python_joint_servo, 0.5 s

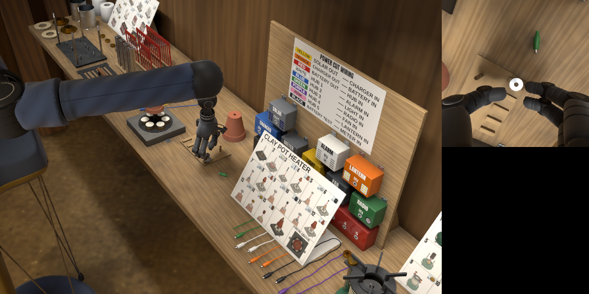R joints 98 28 -126 93 -58 5 -51, 798 -179 55, 0 0 -100, -90 -43 0, 30, tips 0 -27 158, 15 26 160, -15 25 160. Torso joints 874. Base. Camera -129 -1568 1439, 45 63 -63, 82 -57 1
arm.servo_j([1.712, 0.486, -2.193, 1.631, -1.015, 0.085, -0.885])
arm.gripper.move(0.030)
arm.move_thumb(0.000, -0.027, 0.158)
arm.move_index(0.015, 0.026, 0.160)
arm.move_middle(-0.015, 0.025, 0.160)
torso.move(0.874)
base.move(0.000, 0.000, 0.000)

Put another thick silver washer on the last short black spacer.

arm.servo_j([1.684, 0.480, -2.197, 1.611, -0.999, 0.069, -0.894])
arm.move_thumb(0.000, -0.028, 0.158)
